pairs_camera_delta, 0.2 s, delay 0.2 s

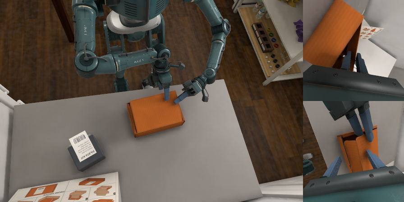R 58 -40 1022, 8 76 64, 28 60 -75, 78. L 114 3 1014, -79 59 -15, 16 -3 -99, 17. Base. Camera 1035, 8 -38 -92

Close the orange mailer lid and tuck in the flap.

R: position x=+0 y=+0 z=+1 rotation rx=+0.4 ry=-0.1 rz=+0.0 grip=-1 | L: position x=+39 y=-11 z=+4 rotation rx=-0.1 ry=-0.1 rz=+0.0 grip=-1 | base forward=+0 left=+0 turn_left=+0.0
